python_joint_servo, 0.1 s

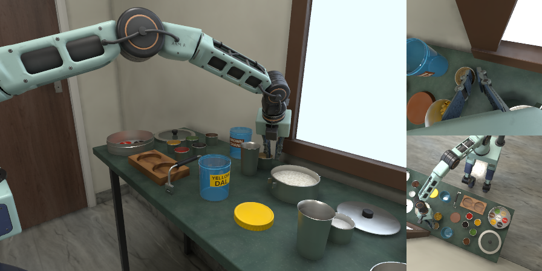R joints 18 67 -8 48 41 48 -69, 793 -182 54, 48 23 -85, 43 -90 0, 16. Torso joints 324. Camera 76 -593 375, 66 69 -31, 72 -69 0
arm.servo_j([0.314, 1.169, -0.143, 0.842, 0.716, 0.844, -1.203])
arm.gripper.move(0.016)
torso.move(0.324)

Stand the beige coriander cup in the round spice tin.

arm.servo_j([0.314, 1.169, -0.143, 0.842, 0.716, 0.845, -1.203])
arm.gripper.move(0.000)
